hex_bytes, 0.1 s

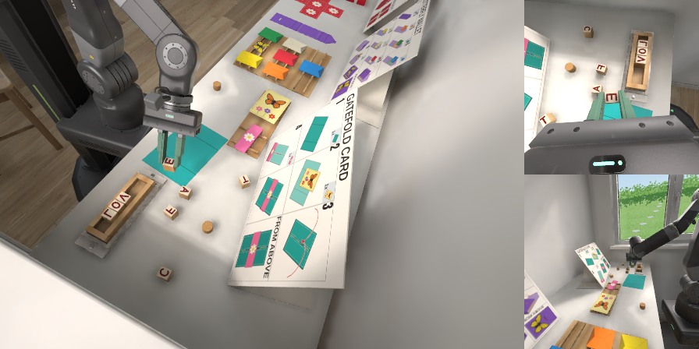R -134 527 340, -10 82 -56, -98 1 19, 25. Base. Camera 622, 13 85 51, 99 -15 0

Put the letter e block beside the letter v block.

8AB8BA8747947F888EE48800800800
